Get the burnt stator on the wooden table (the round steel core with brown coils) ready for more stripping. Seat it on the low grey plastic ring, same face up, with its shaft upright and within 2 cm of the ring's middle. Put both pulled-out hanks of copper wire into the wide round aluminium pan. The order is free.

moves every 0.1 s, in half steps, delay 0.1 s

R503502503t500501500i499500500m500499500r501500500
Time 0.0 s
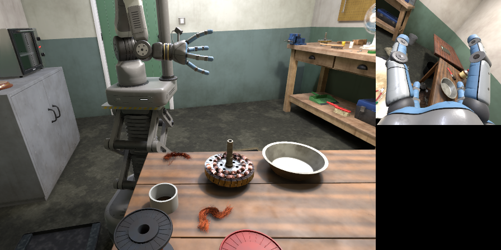C524 R517523462600507502501514401126t500427623i572500623m500572623r428500623e450457488

R500506497503500503500t500512500i488500500m500488500r512500500
R496512490507500504500
R491520479513500507500t500511499i490500499m500490499r510500499
R483532467519500512500t500507499i490500499m500490499r510500499
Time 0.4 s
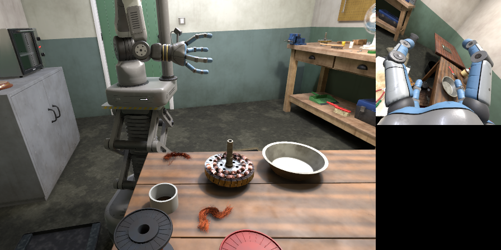C524 R516525461600509503501518402110t500438624i562500624m500562624r438500624e449458487

R474542455525498515500t500506500i489500500m500489500r511500500
R470546448528496518500t500505500i488500500m500488500r512500500
R468550442526496522500t500505500i488500500m500488500r512500500
R465554440525496523500t500506500i488500500m500488500r512500500
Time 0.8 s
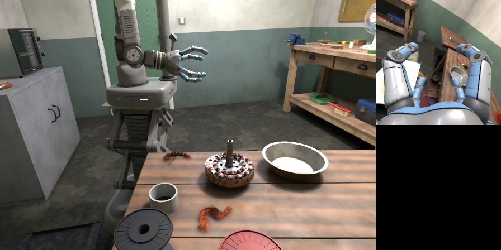C524 R509534450598520508500536407091t500446623i550500623m500550623r450500623e448461479

R464556438522496526500t500508500i488500500m500488500r512500500
R465554440519496529500t500509500i488500500m500488500r512500500
R465554440515496530500t500509500i490500500m500490500r510500500
R465554440512496533500t500510500i495500500m500495500r505500500
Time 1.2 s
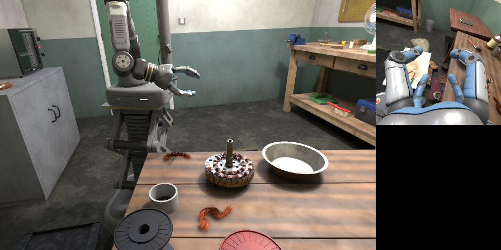C524 R501547436592537516494550414068t500455623i536500623m500536623r464500623e445468469

R465554440510498534500t500512500i496500500m500496500r504500500
R468552442508498534500t500501500
R470548448503500533500t500507498i486500496m500486496r514500496
R473542454502502531500t500505500i499500500m500499500r501500500
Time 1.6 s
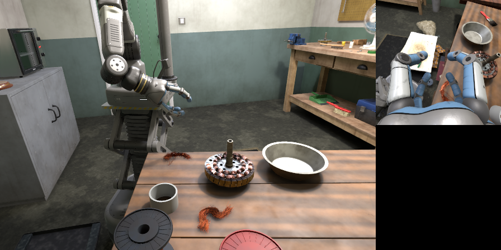C524 R492559422579557521483554417055t500464623i531500623m500531623r469500623e443476461

R480534464502502526500t500509498i490500497m500490497r510500497
R488522476500502517500t500502501i506500502m500506502r494500502
R495512489500502508500i505500501m500505501r495500501
hold
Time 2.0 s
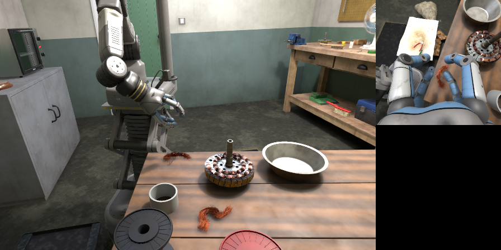C524 R487566415569569520473551418043t500470622i526500622m500526622r474500622e444481457

hold
hold
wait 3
R505500506
hold
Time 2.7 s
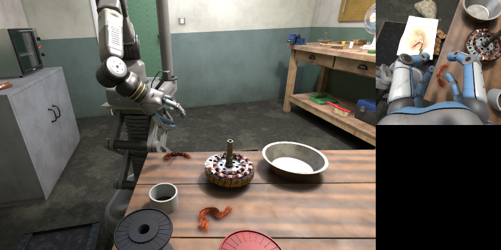C524 R487566415569569520473551418049t500469623i531500623m500531623r469500623e444481457

hold
R503502503
hold
hold
R503510503e493520493
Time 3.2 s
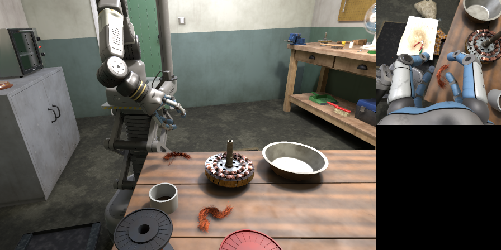C524 R488566415569569520473551418049t500469623i531500623m500531623r469500623e444481457

R503524503e493534493
R503540503e495548491
R501548501e493556490
R501548501e493556490
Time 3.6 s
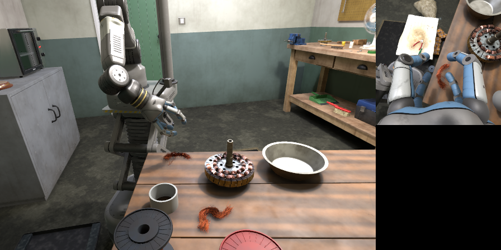C524 R488573415569569520473551418049t500469623i531500623m500531623r469500623e444486457

R503544503e495552491
R503540503e493550493
R503540503e495550494
R503534503e493548496
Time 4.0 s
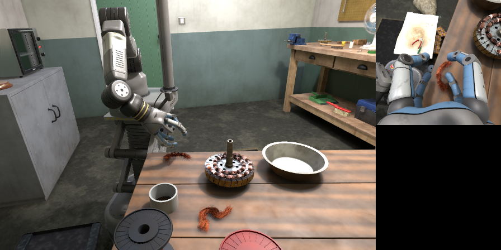C524 R488583415569569520473551418049t500469623i531500623m500531623r469500623e444496456

R503516503e493532498
R501504501
hold
hold
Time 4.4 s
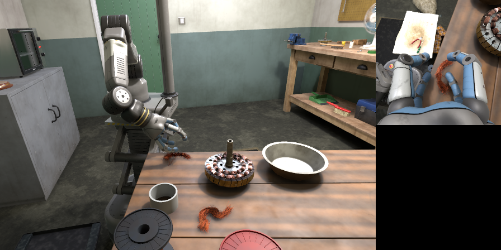C524 R488586415569569520473551418049t500469623i531500623m500531623r469500623e444501457

hold
Rt500501500i499500500m500499500r501500500
R503504503499498501500t500503499i496500499m500496499r504500499
R503508503499496501500t500508498i489500497m500489497r511500497
R501510501500496500500t500503499i496500499m500496499r504500499
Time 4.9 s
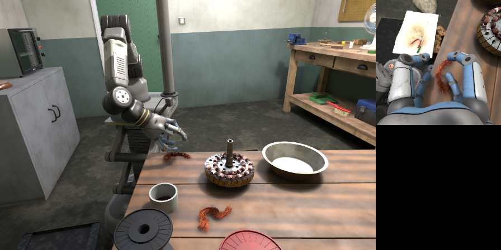C524 R488586415569570520473551418047t500470623i530500623m500530623r470500623e444501457

R500512500500496500500t500507498i491500497m500491497r509500497
R500512503501494501500t500497501i505500502m500505502r495500502
R500510503501494501500
R501510501500496500500
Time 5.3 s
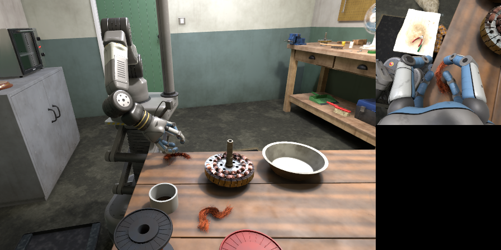C524 R487588415568570523476551417033t500476621i522500621m500522621r478500621e444503455

R501512501
R501512501500498500500
R501510501
R501510501499498501500
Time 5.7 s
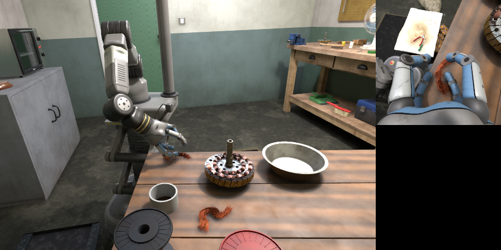C524 R487591415567570525478551417044t500472623i528500623m500528623r472500623e444506454

R503512503
R503512503
R503510503
R501510501
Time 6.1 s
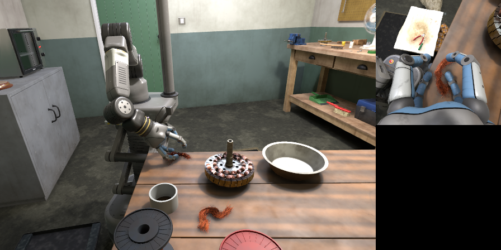C524 R487593415567570525479551416044t500472623i529500623m500529623r471500623e445507453

R503512503
R503500503
hold
hold
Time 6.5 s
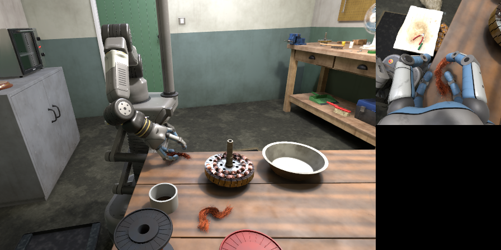C524 R487594415567570525479550416043t500472623i529500623m500527623r473500623e445507453

R501500504
hold
hold
R501502501t500504500i495500500m500495500r505500500
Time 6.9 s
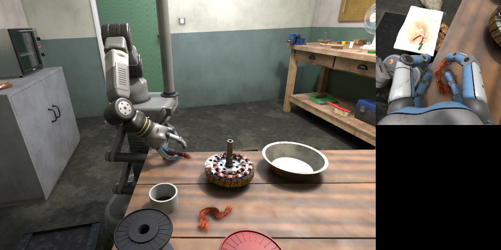C524 R487593415567570525479551416043t500472623i529500623m500528623r472500623e445507453

R499504501
R499506501t500504500i495500500m500495500r505500500
R500506500t500504500i495500500m500495500r505500500
R500506500t500504500i495500500m500495500r505500500
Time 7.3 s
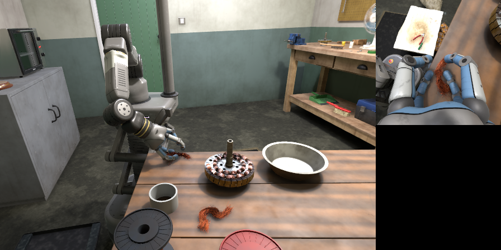C524 R486594415567570525479551416034t500476623i524500623m500523623r477500623e444508453

R499506501t500504500i495500500m500495500r505500500
R500506503t500504500i495500500m500496500r504500500
R500506503t500504500i495500499m500496500r504500500
Rt500504501i495500500m500496501r504500501
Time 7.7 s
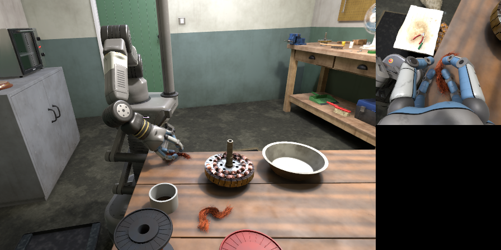C524 R486595415567570525479551416023t500481623i519500623m500517622r483500623e444508452

Rt500504500i495500500m500497501r503500501
Rt500505500i495500500m500496500r504500500
Rt500505500i495500500m500501500r499500500
Rt500505500i495500500
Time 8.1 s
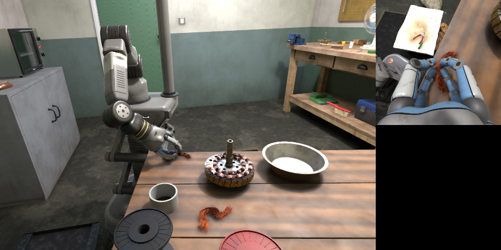C524 R485595415567570525479551416014t500486623i513500623m500514623r486500623e444509452

Rt500505500i495500500
Rt500505500i494500500
R501500501t500505500i494500500
R501490501t500505500i494500500
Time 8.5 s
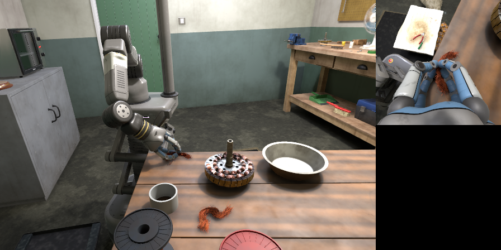C524 R486595415567570525479551416009t500492623i508500624m500514623r486500623e444509452

R504480502t500502499i496500498m500498500r502500500
R508468500t500503497i493500496m500494498r505500498
R513460499t500503497i494500495
R513466499t500505498i493500496m500494498r506500498
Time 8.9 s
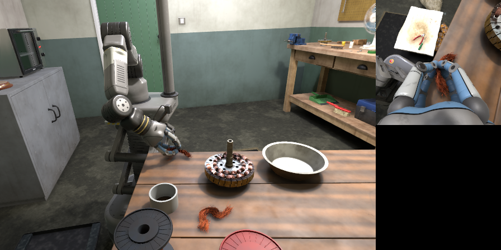C524 R486590414567570525478550416008t500493623i506500624m500513623r486500623e444506454

R511476500t500505498
R507488502i493500497m500495498
Rt500504498i493500497
Ri494500497
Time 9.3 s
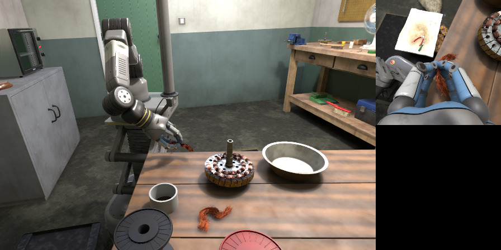C524 R488585414567570525479551416006t500493623i506500624m500513623r487500623e445503455

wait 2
Rt500503498
R508496500499502501500
R517488498497504506500i495500497
R530476497495508510500
R547462494492512515500t500503498
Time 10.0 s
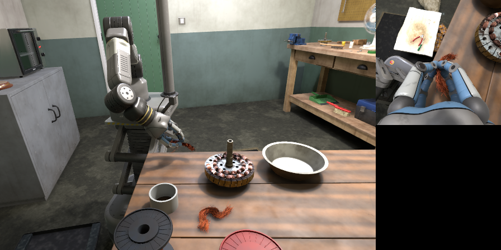C524 R490583413565572523475549416007t500493623i506500624m500513623r487500623e446502456

R561454489491516520500
R575454484490522518500
R587458481487528515500
R594464480486532511500i496500497
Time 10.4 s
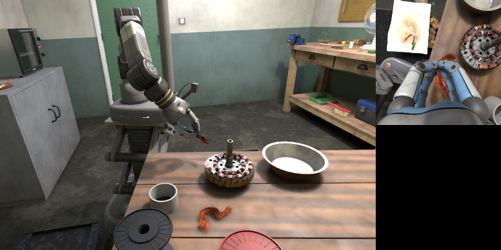C524 R504574409558581508458538418007t500493623i506500623m500513623r487500623e453496463

R595476479489534505500t500502498
R598488476492536500500
R600502477493536496500
R598512479493534493500i496500498
